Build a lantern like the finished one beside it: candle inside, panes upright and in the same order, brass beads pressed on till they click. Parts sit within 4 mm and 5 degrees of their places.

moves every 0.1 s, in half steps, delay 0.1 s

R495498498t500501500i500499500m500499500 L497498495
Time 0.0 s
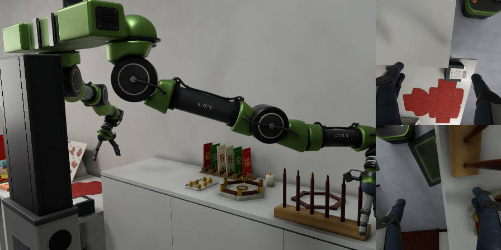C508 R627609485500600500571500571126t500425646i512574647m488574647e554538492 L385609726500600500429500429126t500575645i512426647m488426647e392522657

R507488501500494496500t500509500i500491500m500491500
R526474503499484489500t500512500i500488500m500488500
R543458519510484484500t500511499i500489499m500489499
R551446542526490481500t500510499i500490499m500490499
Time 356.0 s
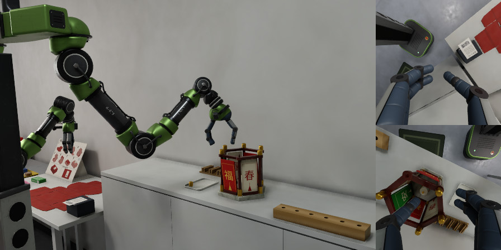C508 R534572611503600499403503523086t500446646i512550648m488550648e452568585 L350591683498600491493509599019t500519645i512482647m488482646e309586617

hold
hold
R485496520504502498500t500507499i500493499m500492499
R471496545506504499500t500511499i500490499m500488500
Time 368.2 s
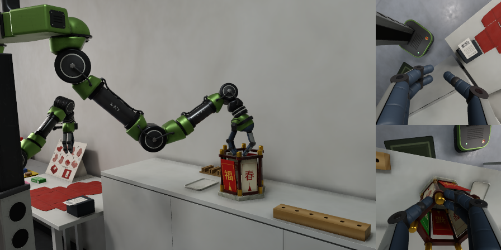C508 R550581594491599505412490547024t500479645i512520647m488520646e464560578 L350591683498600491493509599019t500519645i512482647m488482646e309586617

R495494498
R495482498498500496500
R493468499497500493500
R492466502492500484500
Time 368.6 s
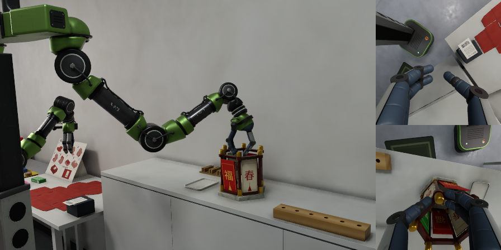C508 R550579594492600504412491547025t500478645i512520647m488520646e464560578 L350591683498600491493509599019t500519645i512482647m488482646e309586617

R492470502490500478500
R492482502491502482500
hold
hold
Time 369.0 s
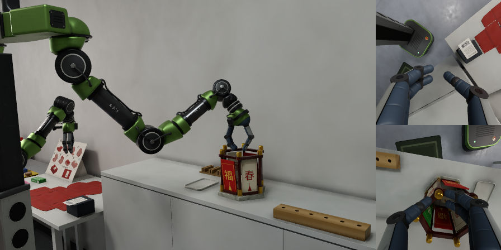C508 R549575595501600500412502547025t500478645i512520647m488520646e462562580 L350591683498600491493509599019t500519645i512482647m488482646e309586617

R496498497499500498500
hold
hold
hold
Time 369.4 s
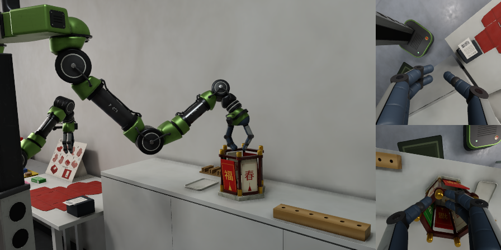C508 R550575595503600499412503548025t500478645i512520647m488520646e461562580 L350591683498600491493509599019t500519645i512482647m488482646e309586617

Rt500508500i500491500m500491500
Rt500514500i500486499m500486500
Rm500488499
Rt500507499
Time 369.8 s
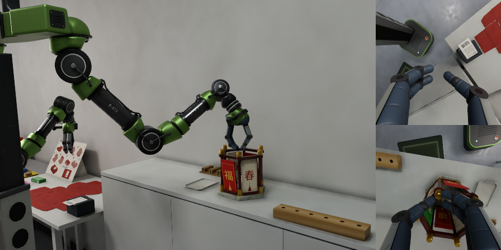C508 R549575595503600499412503548002t500490646i512509646m488509646e461562580 L350591683498600491493509599019t500519645i512482647m488482646e309586617

Rm500497499
hold
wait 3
R497508499
R499518498498500501500
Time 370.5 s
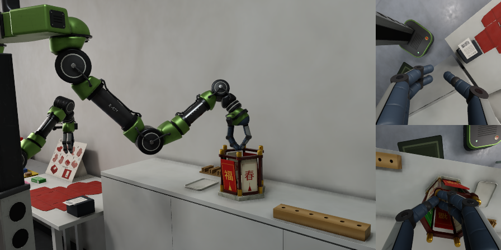C508 R549575595503600499412503548000t500492645i512506646m488507645e461563580 L350591683498600491493509599019t500519645i512482647m488482646e309586617

R500528500
R503530501
R501532502
R500540500500500500500m500502502
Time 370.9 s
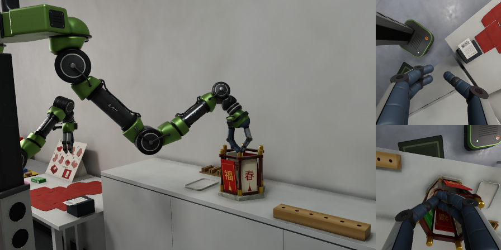C508 R550578595503600498412504548000t500491645i512505644m488505644e461563580 L349591683498600491493509599019t500519645i512482647m488482646e309586617

R500540500t500502501i500503503m500503503
Rt500504501i500505504m500505504
Rt500505501i500507505m500506505
Rt500505500i500508505m500508505
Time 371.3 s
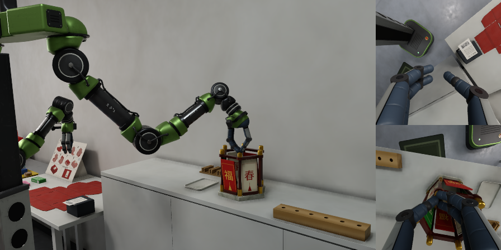C508 R550577595505600498412505548000t500492646i512505645m488505645e460563580 L349591683499600491493509599019t500519645i512482647m488482646e309586617

hold
hold
R496528495
R493512495
R495496494
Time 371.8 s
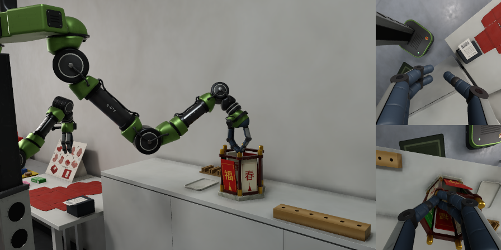C508 R550577595504600498412505547000t500494646i512506646m488506646e460563580 L349591683499600491493509599019t500519645i512482647m488482646e309586617

R497482495t500497497i500499498m500500498
R498470496t500494496i500498496m500498496
R494460496t500496499i500497495
R492464497t500500501i500500499m500499499
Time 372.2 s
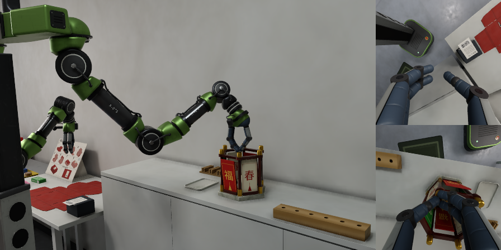C508 R550576595502600498412503548000t500493643i512506645m488506645e461563580 L351591683498600491493509599019t500519645i512482647m488482646e309586617

Ri500501502m500501502
Rt500501501
hold
hold
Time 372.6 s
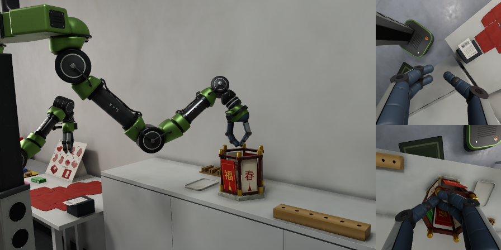C508 R549572595503600498412503548000t500492644i512506645m488506645e462561580 L350590683498600491493509599019t500519645i512482647m488482646e309586617

hold
hold
hold
hold
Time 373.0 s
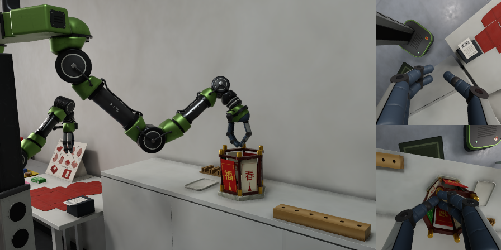C508 R550572595503600498412503548000t500492645i512506645m488506646e462561580 L350591683498600491493509599019t500519645i512482647m488482646e309586617

hold
R499494512511512495500
R500490527524526490500
R505484547541544484500
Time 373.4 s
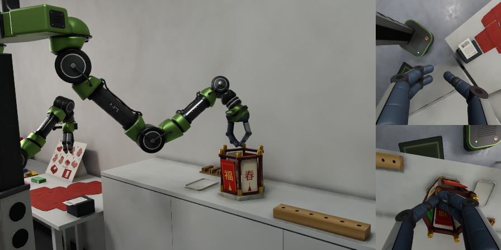C508 R550571596504600501414503550000t500492645i512506645m488506646e462561580 L350591683498600491493509599019t500519645i512482647m488482646e309586617

R506484559556558482500
R512484565566566479500
R515486564570570479500
R517488558574572482500
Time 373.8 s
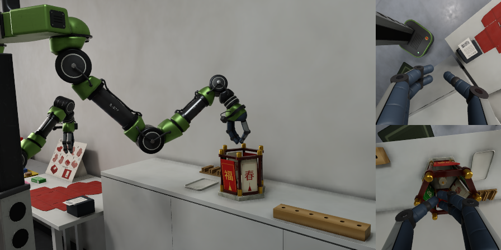C508 R552569606519594527433492574000t500492645i512506645m488506646e461563580 L350591683498600491493509599019t500519645i512482647m488482646e309586617

R518490551573576485500
R517488545573578489500
R514488542573578491500
R511488537573578496500
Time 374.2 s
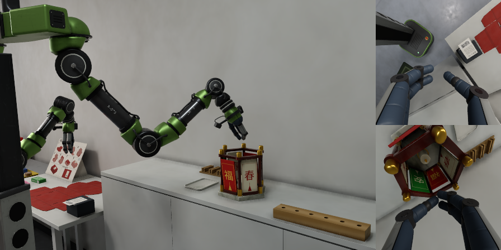C508 R555568614540579547462468587000t500492645i512506645m488506646e458565579 L350591683498600491493509599019t500519645i512482647m488482646e309586617

R507488532572578498500
R501488526570580502500
R496490520569580504500
R492492515568580507500
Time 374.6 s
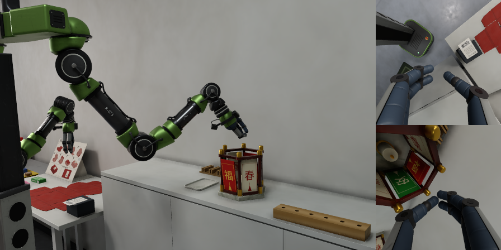C508 R558565621567555551502431572000t500492645i512506645m488506646e452569579 L350591683498600491493509599019t500519645i512482647m488482646e309586617

R486492511569580509500
R479496508568582512500
R473496504567582514500
R467498500567582519500
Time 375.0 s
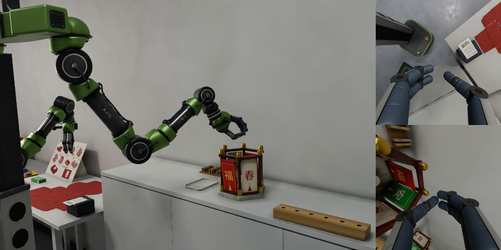C508 R557564622584542534530411534000t500492645i512506645m488506646e447572580 L350591683498600491493509599019t500519645i512482647m488482646e309586617

R461500497566582521500
R454502496564582522500
R446506495563582525500
R439508494562580528500
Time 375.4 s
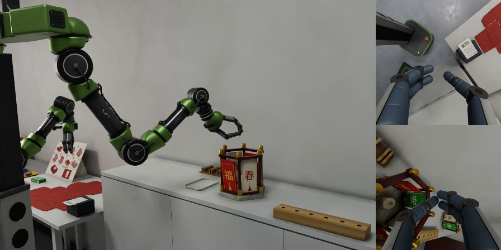C508 R551565622590543509544412482000t500492645i512506645m488506646e444573582 L350591683498600491493509599019t500519645i512482647m488482646e309586617

R433510495561580530500
R427510496559580534500
R421512498558582536500
R416512501557582539500
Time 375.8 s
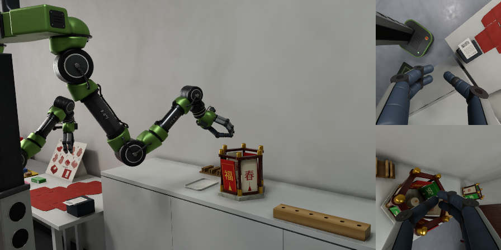C508 R540567621580558487538433436000t500492645i512506645m488506646e442574583 L350591683498600491493509599019t500519645i512482647m488482646e309586617

R412514502556582542500
R407514505553580545500
R408514507549576545500
R431510505534554534500
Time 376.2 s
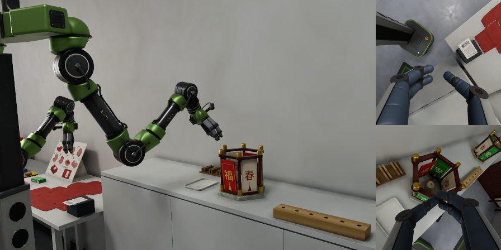C508 R526570622555580478514465408000t500492645i512506645m488506646e441574584 L350591683498600491493509599019t500519645i512482647m488482646e309586617

R459504502520532519500
hold
hold
hold
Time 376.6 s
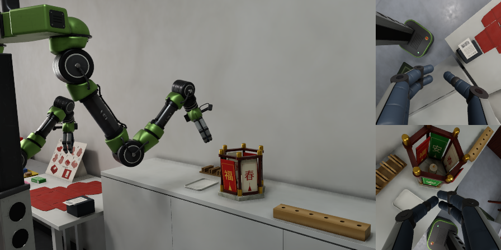C508 R519571622542588479499477403000t500492645i512506645m488506646e440575583 L350591683498600491493509599019t500519645i512482647m488482646e309586617

hold
R468504502513524518500
R436508506527548533500
R412510511536566547500
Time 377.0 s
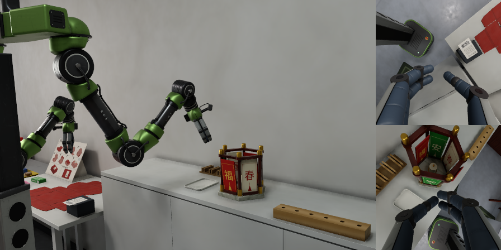C508 R517572623536591479494480402000t500492645i512506645m488506646e440575583 L350591683498600491493509599019t500519645i512482647m488482646e309586617

R407510514536570551500
R418508513529562546500
R435506509520548537500
R459504507514530524500
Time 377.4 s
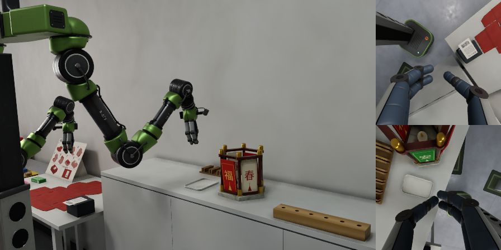C508 R502574625505599490462493408000t500492645i512506645m488506646e439576582 L350591683498600491493509599019t500519645i512482647m488482646e309586617

hold
hold
hold
hold
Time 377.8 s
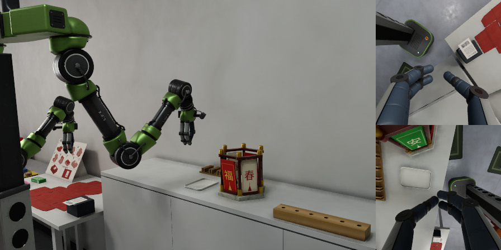C508 R499574626497600495454494411000t500492645i512506645m488506646e438576581 L350591683498600491493509599019t500519645i512482647m488482646e309586617

Rt500494501i500507501m500507501
Rt500486501i500513501m500513501
Rt500481501i500519501m500519501
Rt500478501i500523501m500523501
Rt500475500i500527500m500526500
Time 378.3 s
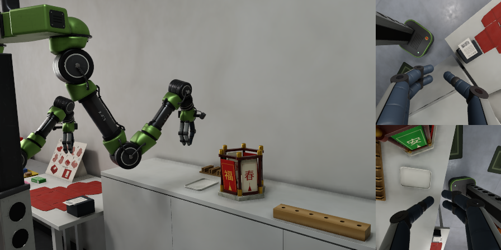C508 R499574626497600494454494411021t500480646i512518646m488518647e438576581 L350591683498600491493509599019t500519645i512482647m488482646e309586617

Rt500476500i500524501m500523501
Rt500473499i500527500m500527500
Rt500470499i500530499m500531499
Rt500477500i500525499m500525499
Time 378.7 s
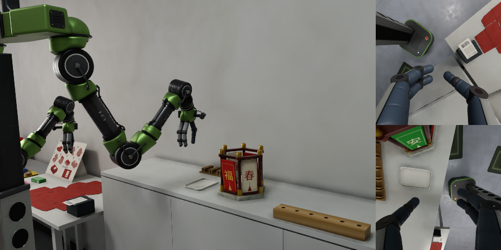C508 R499574626497600494454494411091t500444646i512553648m488553648e438576581 L350591683498600491493509599019t500519645i512482647m488482646e309586617

hold
Rt500495499i500506499m500506499
R505496493500502500500t500507500i500492500m500493500
R527494482500510500500t500511500i500488500m500489500
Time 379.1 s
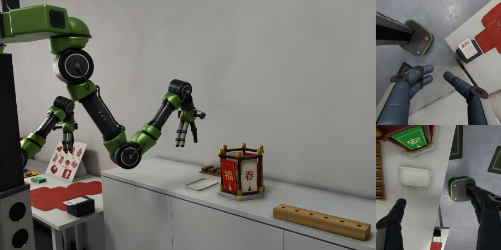C508 R499574626497600494454494411126t500426646i512573647m488573647e438576581 L350591683498600491493509599019t500519645i512482647m488482646e309586617

R556490468501520502500t500511500i500489500m500489500
R588486453502530504500t500510499i500490499m500490499
R615484440504534503500t500510499i500489499m500490499
R630484433503532501500t500510500i500489500m500489500
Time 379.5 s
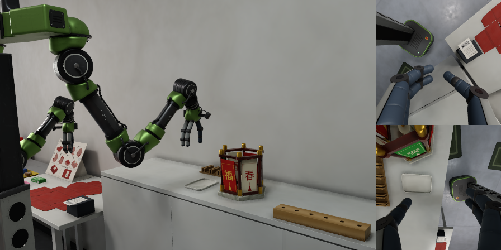C508 R508573621495600495445493417099t500441646i512557647m488558647e446573580 L350591683498600491493509599019t500519645i512482647m488482646e309586617

R633488427503528496500t500511500i500488500m500488500
R626496426500520496500t500512500i500487500m500488500
R609504427497514495500t500511500i500488500m500488500
R585510437496510495500t500511500i500488500m500488500
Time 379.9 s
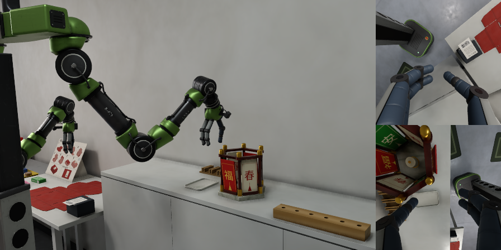C508 R530572610494600497433494426071t500455646i512542646m488543647e457567576 L350591683498600491493509599019t500519645i512482647m488482646e309586617

R559512452t500512500i500488500m500488500
R533508471496504497500t500511500i500495500m500490500
Rt500505500i500495500m500495500
Rt500503499
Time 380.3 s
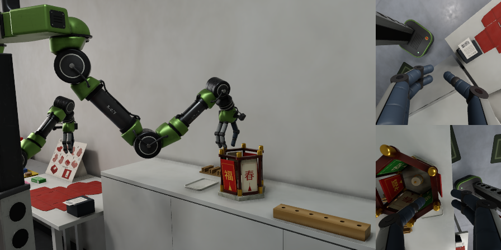C508 R540574602495600496430494429047t500467646i512532647m488532647e460564574 L350591683498600491493509599019t500519645i512482647m488482646e309586617

R497498499500500500500t500514496i500488498m500489498
Rt500503500i500499500m500498500
Rt500498501i500501500
hold
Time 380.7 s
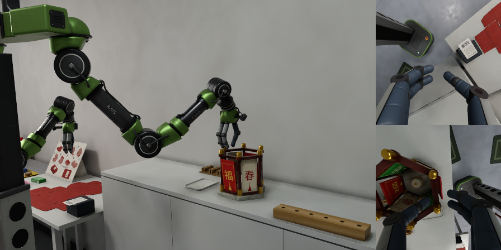C508 R540574602495600495430493429031t500476644i512525646m488524646e460564574 L350591683498600491493509599019t500519645i512482647m488482646e309586617

hold
Rt500499500
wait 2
R497516499
R497534499
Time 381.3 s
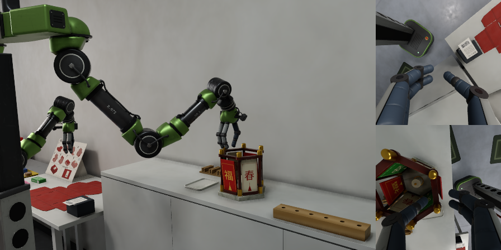C508 R540574602495600495430493429040t500471645i512528646m488528647e460564574 L350591683498600491493509599019t500519645i512482647m488482646e309586617

R497548499
R497554499
R497554499499500498500
R496556500
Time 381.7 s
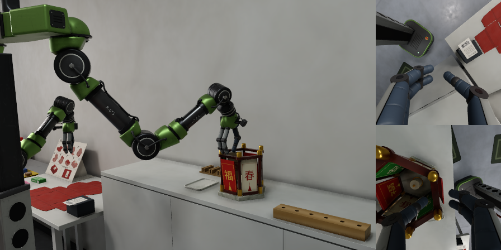C508 R541582602495600495430493429040t500471645i512528646m488528647e457567574 L350591683498600491493509599019t500519645i512482647m488482646e309586617

R496554500
R496548500
R496534497
R497516499
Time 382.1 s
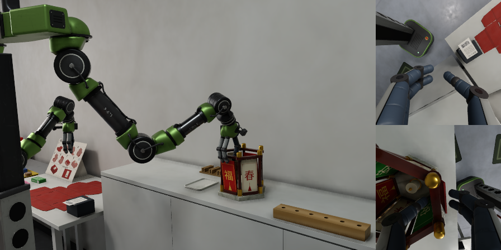C508 R540591602495600495430493429040t500471645i512528646m488528647e454569573 L350591683498600491493509599019t500519645i512482647m488482646e309586617

hold
R497500499
hold
hold
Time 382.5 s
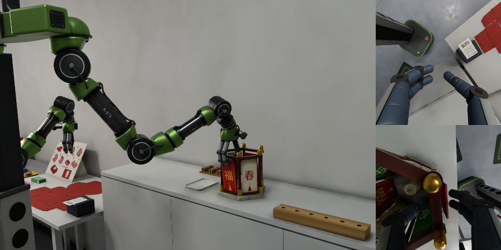C508 R540592602496600495430493429040t500471645i512528646m488528647e454570573 L350591683498600491493509599019t500519645i512482647m488482646e309586617

R501498502t500505500i500496500m500495500
R503498505
Rt500505500i500496500m500495500
R502496504t500505500i500496500m500495500
Rt500505500i500496500m500495500
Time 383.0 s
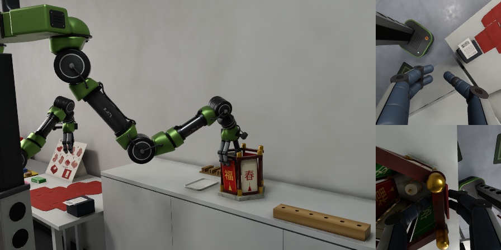C508 R541592603496600495430493429030t500476645i512524646m488523647e454569573 L350591683498600491493509599019t500519645i512482647m488482646e309586617

Rt500505500i500496500m500495500
Rt500505500i500496500m500495500
Rt500505500i500496500m500495500
Rt500505500i500496500m500495500
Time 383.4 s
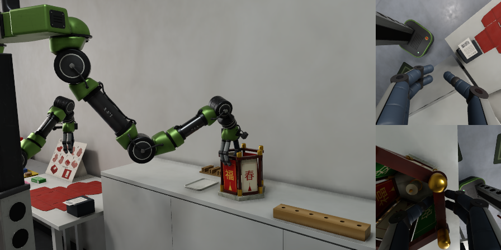C508 R541592603496600495430493429019t500482645i512519646m488517647e454569573 L350591683498600491493509599019t500519645i512482647m488482646e309586617

Rt500505500i500496501m500495500
Rt500505500i500496501m500494500
Rt500505500i500495500m500494500
Rt500505500i500494500m500494500
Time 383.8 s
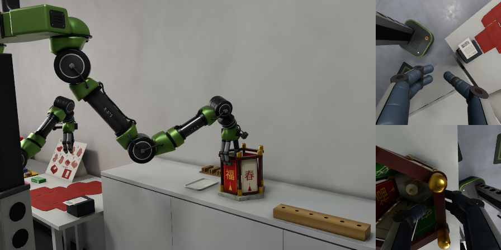C508 R542592603496600495430493429006t500489646i512514647m488510647e454569573 L350591683498600491493509599019t500519645i512482647m488482646e309586617

Rt500505500i500494500m500494500
Rt500500499i500494500m500499500
R496496500i500494500
Rt500506498i500497499m500494498
